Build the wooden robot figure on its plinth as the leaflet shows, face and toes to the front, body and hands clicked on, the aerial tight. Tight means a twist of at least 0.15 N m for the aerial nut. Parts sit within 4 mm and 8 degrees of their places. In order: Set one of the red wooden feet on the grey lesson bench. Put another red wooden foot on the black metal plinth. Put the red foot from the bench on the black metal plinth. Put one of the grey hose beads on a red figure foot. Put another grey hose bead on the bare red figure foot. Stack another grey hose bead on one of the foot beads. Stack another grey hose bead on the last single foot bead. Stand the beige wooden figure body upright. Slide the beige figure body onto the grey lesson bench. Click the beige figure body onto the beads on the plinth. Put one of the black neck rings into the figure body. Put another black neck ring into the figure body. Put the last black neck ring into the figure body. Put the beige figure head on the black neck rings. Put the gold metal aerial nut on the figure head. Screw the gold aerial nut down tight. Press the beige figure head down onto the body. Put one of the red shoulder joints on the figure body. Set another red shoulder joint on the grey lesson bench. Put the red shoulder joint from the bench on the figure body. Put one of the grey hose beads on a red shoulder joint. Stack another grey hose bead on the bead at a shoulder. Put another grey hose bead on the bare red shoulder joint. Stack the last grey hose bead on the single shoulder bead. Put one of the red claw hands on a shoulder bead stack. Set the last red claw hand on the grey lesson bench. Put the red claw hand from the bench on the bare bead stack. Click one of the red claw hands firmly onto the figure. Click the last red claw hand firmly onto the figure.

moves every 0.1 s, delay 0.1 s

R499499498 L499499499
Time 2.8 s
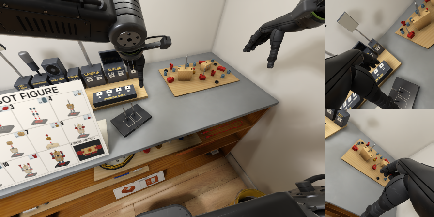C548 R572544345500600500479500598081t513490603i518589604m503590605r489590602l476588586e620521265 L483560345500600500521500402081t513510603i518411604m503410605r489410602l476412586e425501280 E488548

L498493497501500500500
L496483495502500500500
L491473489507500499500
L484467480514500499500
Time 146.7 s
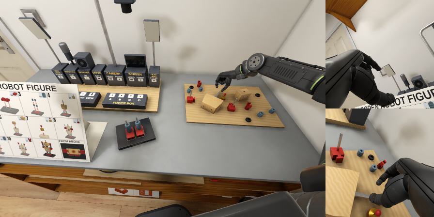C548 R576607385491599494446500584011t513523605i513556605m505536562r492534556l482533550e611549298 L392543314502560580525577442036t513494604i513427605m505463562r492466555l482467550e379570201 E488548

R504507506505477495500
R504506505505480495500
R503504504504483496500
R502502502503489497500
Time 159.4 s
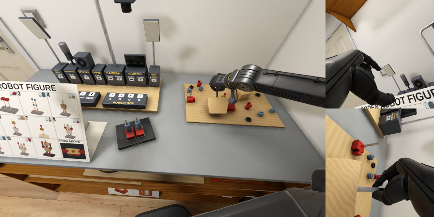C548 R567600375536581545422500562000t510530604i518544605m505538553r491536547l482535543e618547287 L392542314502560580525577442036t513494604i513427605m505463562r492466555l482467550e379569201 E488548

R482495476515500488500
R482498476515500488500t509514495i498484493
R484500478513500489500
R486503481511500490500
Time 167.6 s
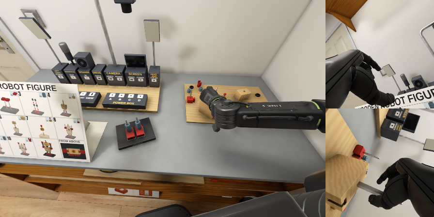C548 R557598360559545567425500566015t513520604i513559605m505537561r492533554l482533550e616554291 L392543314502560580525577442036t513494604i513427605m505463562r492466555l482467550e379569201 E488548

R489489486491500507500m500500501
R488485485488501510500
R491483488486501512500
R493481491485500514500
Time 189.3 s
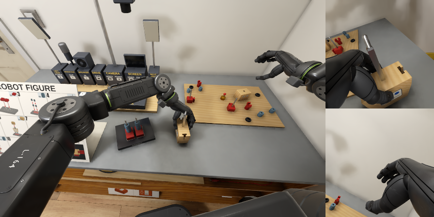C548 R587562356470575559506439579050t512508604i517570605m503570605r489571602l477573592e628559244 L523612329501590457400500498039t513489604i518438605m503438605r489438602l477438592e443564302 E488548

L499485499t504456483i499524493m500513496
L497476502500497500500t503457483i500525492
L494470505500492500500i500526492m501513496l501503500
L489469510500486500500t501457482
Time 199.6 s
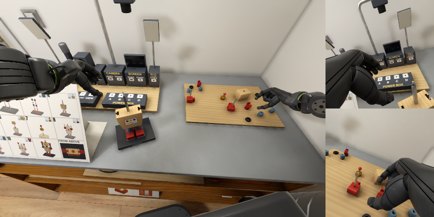C548 R605600350463590524516481597021t513515605i513563605m505536563r492534556l482533550e628556243 L453557328534588533530524407050t513492604i517429606m503430605r489429602l477428592e384514247 E488548

R519538493487503504500 L434485482518496509500
R513526495491502502500 L434485482517495509500
R508514497 L435485481517495509500
L435485481518495510500
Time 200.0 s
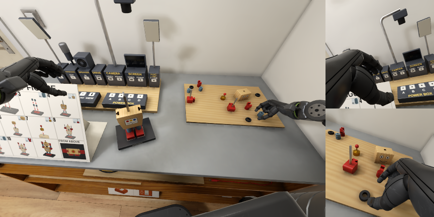C548 R612615347458590510520498598021t513515605i513563605m505536563r492534556l482533550e628556248 L432551324524582552530545416050t513492604i517429606m503430605r489429602l477428592e374534228 E488548

R501501499 L435486481518495510500
L435486482518495510500
L437487483517495509500
L443488484515495508500
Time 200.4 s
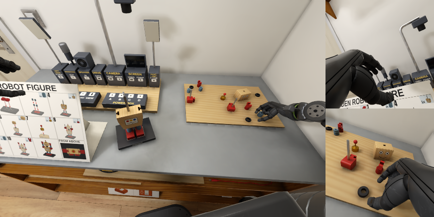C548 R613616347458591509520500598021t513515605i513563605m505536563r492534556l482533550e629556249 L410545319512572569528564428050t513492604i517429606m503430605r489429602l477428592e373556212 E488548

L453490486512495507500
L467493490509496505500
L482496494
hold
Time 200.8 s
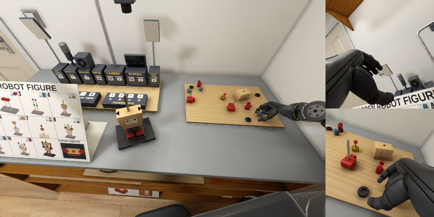C548 R613616347459591509520500598021t513515605i513563605m505536563r492534556l482533550e629556249 L393541315503561579526576440050t513492604i517429606m503430605r489429602l477428592e378567202 E488548

L498499499
hold
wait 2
R492504501
R485509503
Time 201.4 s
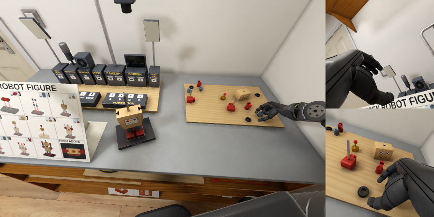C548 R613616347459591509520500598021t513515605i513563605m505536563r492534556l482533550e628555249 L391541314502559580526577442050t513492604i517429606m503430605r489429602l477428592e378568201 E488548

R482514504
R485516503
R491517501
R496516500
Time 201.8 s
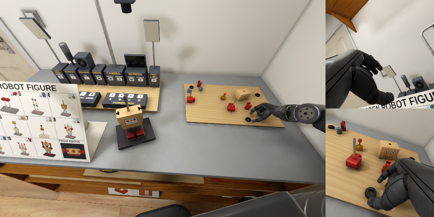C548 R608620348459591509520500598021t513515605i513563605m505536563r492534556l482533550e628555252 L392541314502559580526577442050t513492604i517429606m503430605r489429602l477428592e378568201 E488548

R499512499
hold
hold
hold
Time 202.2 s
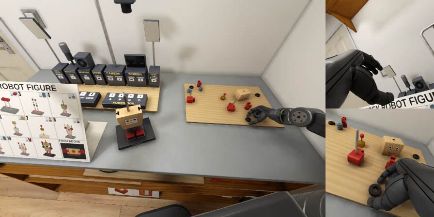C548 R607624349459591509520500598021t513515605i513563605m505536563r492534556l482533550e628555254 L392541315502559580526577442050t513492604i517429606m503430605r489429602l477428592e378568201 E488548

Rt499500500
hold
Rt499505500i500495500
hold
Ri500495500
Rt500506500i500495500
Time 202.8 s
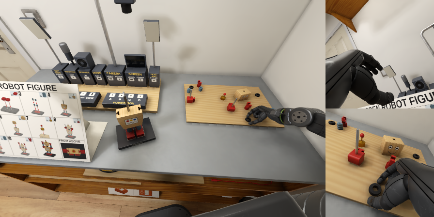C548 R607624349459591509520500598018t513517605i513559605m505536562r492534556l482533550e628555254 L392541315502559580526577442050t513492604i517429606m503430605r489429602l477428592e378568202 E488548

Rt499506500i500495500
Ri500495500
Rt499507500i500494500
Rt499505499i500498500
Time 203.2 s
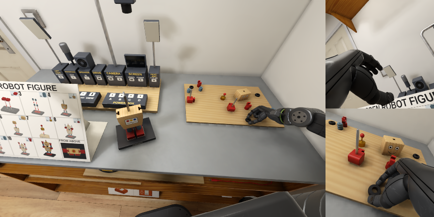C548 R607624349459591509520500598014t514519605i513554606m505536562r492534556l482533550e629555254 L392541315502559580526578442050t513492604i517429606m503430605r489429602l477428592e378568202 E488548

Rt499507498i500495498m500500499r500500499
Rt499509498i501494498m500500498r500500497l500500498
R499497500t499510498i501493498m500500497
R496490500500500500500l500500498
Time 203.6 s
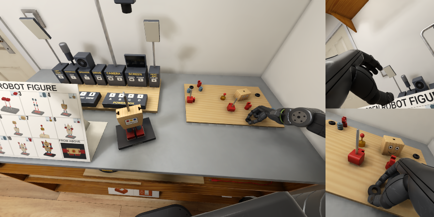C548 R607624349459591509520500598012t514519605i513552605m505536561r492534554l482533549e629555254 L392541315502559580526577442050t513492604i517429606m503430605r489429602l477428592e378568202 E488548

R486482499500499500500m500500497r500500498l500500498
R470475496500497500500t501507499i501494499
R455472494500495500500m500500498r500501498l500501499e500500495
R443471492500493500500e500501499
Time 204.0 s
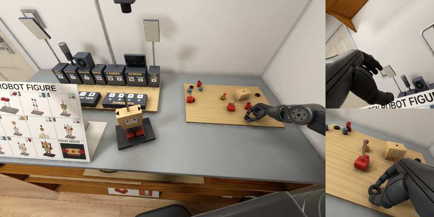C548 R601619348459591508519500598011t513521605i513553606m505536558r492534551l482533546e628554253 L392541314502559580526577442050t513492604i517429606m503430605r489429602l477428592e378568201 E488548

R438470492500492500500i501493498e500501504
R436470492500492500500t501508498e499501510
R436470492500492501500i501492497m500501499l500500499
R436470492500492501500
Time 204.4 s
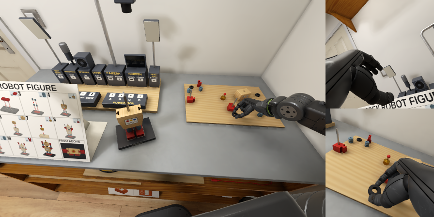C548 R581609346459591504510500599011t513521605i513553606m505536557r492535551l482534546e628554253 L392541315502559580526577442050t513492604i517429606m503430605r489429602l477428592e378568201 E488548

R436470491500493501500r500501499
R435470491500493500500m500500499
R435471491500492500500
R436471492500492500500
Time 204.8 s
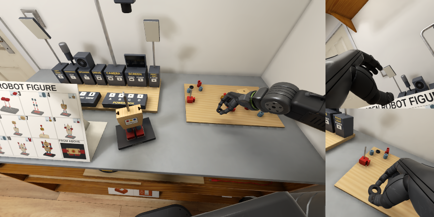C548 R560599343458591501503500600012t513521605i513553605m505537556r492535550l482534545e628553261 L392541315502559580526577442050t513492604i517429606m503430605r489429602l477428592e378568201 E488548

R436470492500492501500
R436470492501492501500
R436470491500492501500
R436471491500492501500e472480553
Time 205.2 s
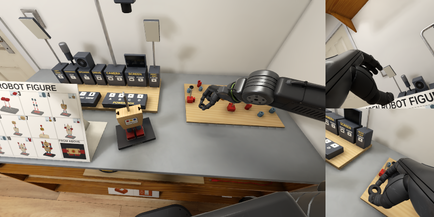C548 R539590341458591497494500600012t513521605i513553605m505537556r492535550l482534545e624551276 L392541314502559580526577442050t513492604i517429606m503430605r489429602l477428592e378568201 E488548

R436470491500493501500e466477554
R437470491501493500500
R437470491501493500500
R436470491500492500500
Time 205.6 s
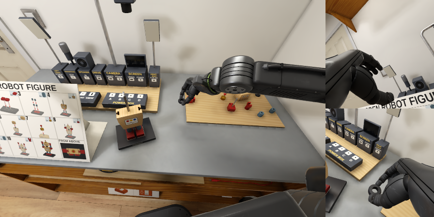C548 R518580338459591494485500599012t513521605i513553605m505537556r492535550l482534545e614544294 L392541314502559580526577442050t513492604i517429606m503430605r489429602l477428592e378568201 E488548

R436470491500492501500
R436470491500492501500e447473537
R437471491500493501500
R438471491500493501500
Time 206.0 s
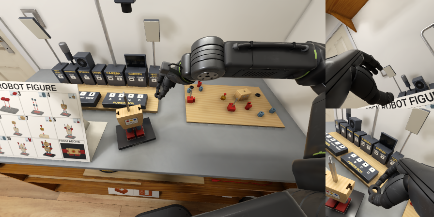C548 R496570336459591490477500597012t513521605i513553605m505537556r492535550l482534545e598536309 L392541314502559580526577442050t513492604i517429606m503430605r489429602l477428592e378568201 E488548

R445474492500494501500
R456478494501495501500
R471485495501496501500
hold
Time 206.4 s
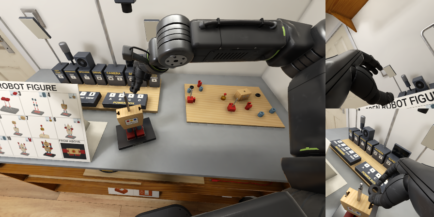C548 R479562334460591487470500595012t513521605i513553605m505537556r492535550l482534545e581529317 L392541314502559580526577442050t513492604i517429606m503430605r489429602l477428592e379568201 E488548

Rt501507499i500494499
R500499499m500500501
Rr500499501
Rt501506499i501493498l501500501
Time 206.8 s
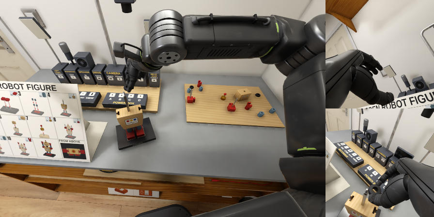C548 R476561333460591487469499595012t514521605i513554606m505537556r492535550l482534545e577528318 L392541314502559580526577442050t513492604i517429606m503430605r489429602l477428592e378568201 E488548

hold
hold
R503499500
hold
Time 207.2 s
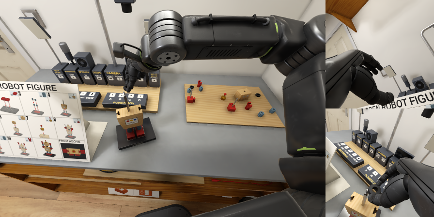C548 R476561333460591487469499595012t514521605i513553606m505537556r492535551l482534546e577528318 L392541314502559580526577442050t513492604i517429606m503430605r489429602l477428592e379568201 E488548

hold
R502500499
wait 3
R494500498
R487501497
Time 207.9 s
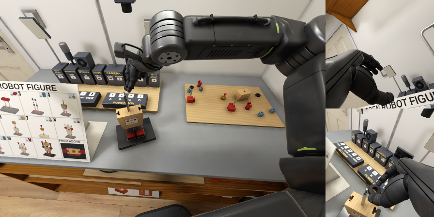C548 R476561333460591487469499595012t514521605i513553606m505537556r492535551l482534546e578528318 L392541314502559580526577442050t513492604i517429606m503430605r489429602l477428592e379568201 E488548

R486504497
R491508498t499506499e491500503
R497511498
R501512499
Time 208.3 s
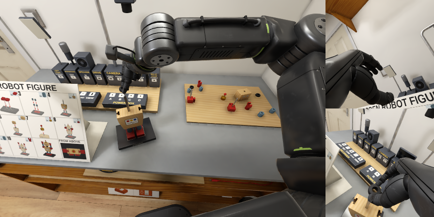C548 R472562333460591487469500595012t514521605i513553606m505537556r492535551l482534546e574528319 L392541314502559580526577442050t513492604i517429606m503430605r489429602l477428592e379568201 E488548

R502513499
R502513499
R501514499
R501515499
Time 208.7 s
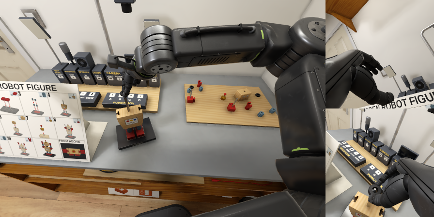C548 R472567333460591487469499595012t513520605i513553606m505537556r492535551l482534546e573529319 L392541314502559580526577442050t513492604i517429606m503430605r489429602l477428592e379568201 E488548

R501522499
R501530499
R502536499e499519505
R502538499e499519504 Le500502502
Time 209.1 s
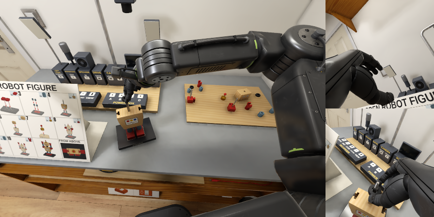C548 R472573333460591487469499595012t513520605i513553606m505537556r492535551l482534546e573533321 L392541314502559580526577442050t513492604i517429606m503430605r489429602l477428592e379568201 E488548

R502533499e499518504
R501526499e499514503
R501515499
hold
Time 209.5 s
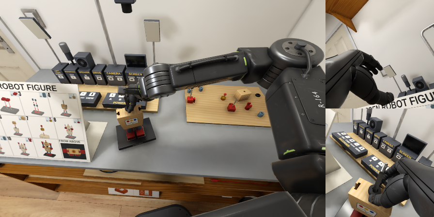C548 R472585333460591487469499595012t513520605i513553606m505537557r492535551l482534546e573539322 L392541314502559580526577442050t513492604i517429606m503430605r489429602l477428592e379569201 E488548

hold
hold
Rt500505499i500495499
Rt500502500i500498500
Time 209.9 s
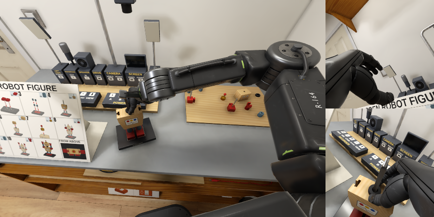C548 R472587333460591487469499595012t513521605i513553606m505537557r492535551l482534546e573540322 L392541314502559580526577442050t513492604i517429606m503430605r489429602l477428592e379569201 E488548

Rt500499500i500501500
Rt500498500
Rt500497500i500502500
Rt500497500i500502500
Rt500493500i500508500m500500501r500500501l500500501
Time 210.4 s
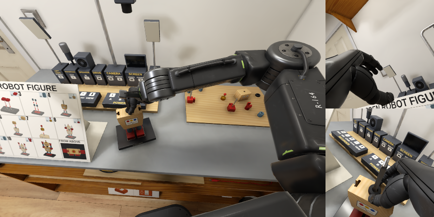C548 R472587333460591487469499595013t514520605i513555606m505537557r492535551l482534546e573540322 L392541314502559580526577442050t513492604i517429606m503430605r489429602l477428592e379569201 E488548

Rt499491499i500511499m500499503r500500502
Ri500511499m500499503l500500501
Rt499498500i500505500m500500504r500500502l500500501
R501498499t500503500i500499500l500500501
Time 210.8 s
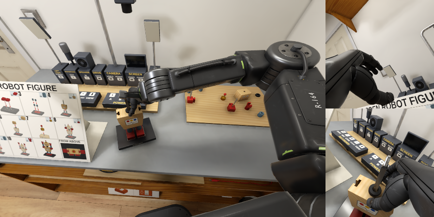C548 R472587333460591487469499595026t513512604i513565605m505536559r492534552l482534547e573540322 L392541314502559580526577442050t513492604i517429606m503430605r489429602l477428592e379569201 E488548

R502490499t500504500r500500502l500500501
R502481499m500500501l500500501
R501466500i500499500l500500501
R502454500r500499501
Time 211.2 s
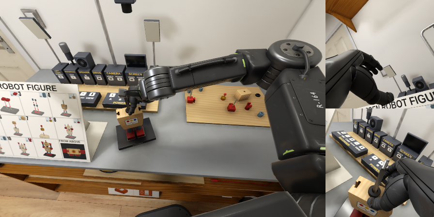C548 R472585333460591487469499595023t513515604i513564605m505537562r492534554l482534548e573539322 L392541314502559580526577442050t513492604i517429606m503430605r489429602l477428592e379569201 E488548

R507446501501501500500e507471491
R516447503500502500500l500499501e514473488
R534467509500506500500e529484485
R551489515500510501500
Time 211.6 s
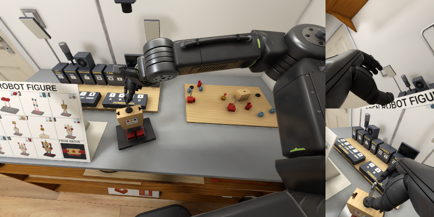C548 R474569333460591488470499595022t513515604i513563605m505537562r492534555l482534549e575531319 L392541314502559580526577442050t513492604i517429606m503430605r489429602l477428592e379569201 E488548

R564508519500513500500
R569516520500515500500
R570518520500515500500
R569518520500515500500e550518468
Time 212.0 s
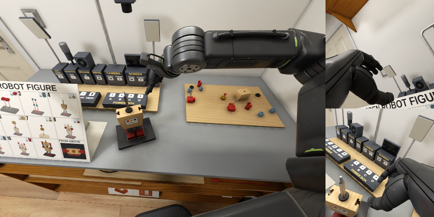C548 R491568339458590493482499598022t513515604i513563605m505537562r492533555l482533550e590533313 L392541314502559580526577442050t513492604i517429606m503430605r489429602l477428592e379569201 E488548

R569518520500515499500
R569518520500515499500
R569518520499515499500
R569518521499515499500
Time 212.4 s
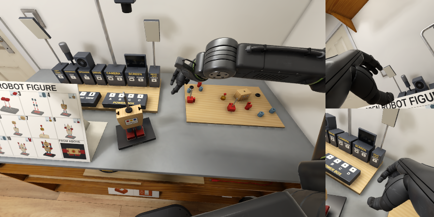C548 R514573346457590501499499600022t513515604i513563605m505537562r492533555l482533550e607539302 L392541314502559580526577442050t513492604i517429606m503430605r489429602l477428592e378569201 E488548

R569518521500515500500
R569518520500515499500
R569517520500515499500
R569517520500515499500
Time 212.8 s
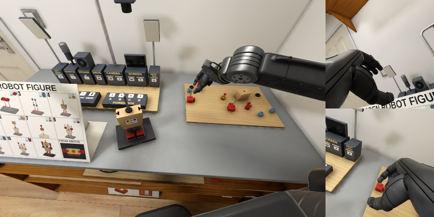C548 R537579353458590507516499599022t513515604i513563605m505537562r492533555l482533550e617546289 L392541314502559580526577442050t513492604i517429606m503430605r489429602l477428592e378569201 E488548

R569517520500515500500
R569518520500515500500
R569517520500515499500
R568517520500515499500
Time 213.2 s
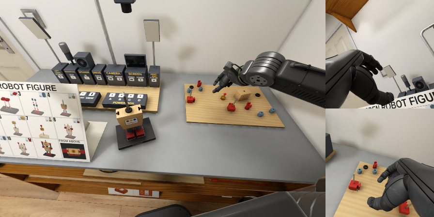C548 R559585360459590514532500595022t513515604i513563605m505537562r492533555l482533550e623550278 L392541314502559580526577442050t513492604i517429606m503430605r489429602l477428592e378569202 E488548

R568517520500515499500
R568517520500515500500
R568517521501516500500
R567517521501516500500
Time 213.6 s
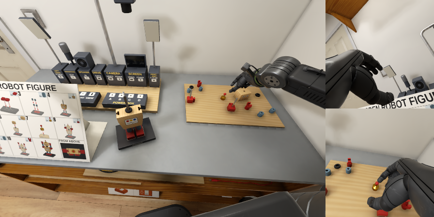C548 R582591368463591520547500588022t513515604i513563605m505537562r492533555l482533550e625551272 L392541314502559580526577442050t513492604i517429606m503430605r489429602l477428592e378569202 E488548

R567517521501516499500
R568517520500515499500
R568516521500515499500
R567516521500515499500
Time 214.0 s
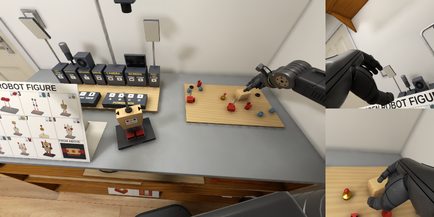C548 R605597375466590526562500578022t513515604i513563605m505537562r492533555l482533550e625552272 L392541314502559580526577442050t513492604i517429606m503430605r489429602l477428592e378569202 E488548

R567516521501515499500e492499520 Le499500500
R566518521501515499500
R563522520501515499500
R556528518500515499500
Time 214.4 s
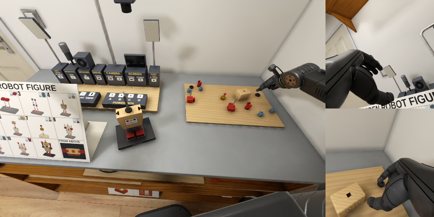C548 R627603382471591531574501567022t513515604i513563605m505537562r492533555l482533550e623552277 L392541314502559580526577442050t513492604i517429606m503430605r489429602l477428592e378569202 E488548

R540531513500512499500
R525530508501508499500
R511521504501505499500
hold
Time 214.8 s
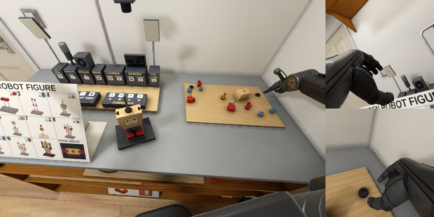C548 R643613386476591534582501557022t513515604i513563605m505537562r492533555l482533550e619553286 L392541314502559580526577442050t513492604i517429606m503430605r489429602l477428592e378568201 E488548

hold
hold
hold
hold
